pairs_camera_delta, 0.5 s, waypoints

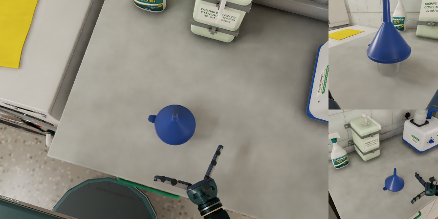R 58 128 883, -41 -84 34, 91 -40 11, 106, tips 0 -93 99, 10 93 101, -10 93 101. Camera 1875, 1 -24 -97

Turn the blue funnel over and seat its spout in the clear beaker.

position x=+0 y=+0 z=+8 rotation rx=-0.1 ry=+0.0 rz=+0.3 thumb thumb_x=+0 thumb_y=+0 thumb_z=+1 index index_x=+0 index_y=-1 index_z=+1 middle middle_x=+0 middle_y=-1 middle_z=+1
